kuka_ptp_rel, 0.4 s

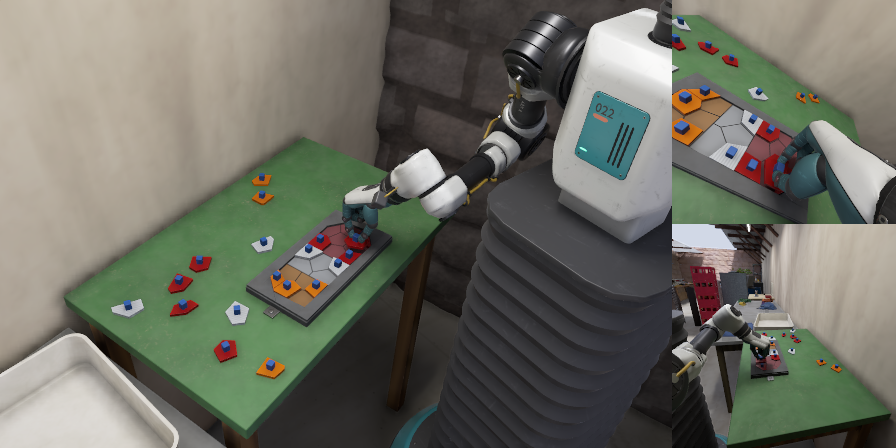R joints -39 20 133 -22 -86 90, 209 -377 911, 11 1 -99, 27 -96 2, 2, tips 15 33 124, 16 56 125, 7 45 65, -10 42 58, -22 41 52. Torso joints 448. Base. Camera 825 344 1726, -47 -61 -64, -81 59 3

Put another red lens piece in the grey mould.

PTP_REL {A1 -0.08, A2 0.26, A3 -0.25, A4 0.16, A5 0.22, A6 0.31}
GRIP(0.0)
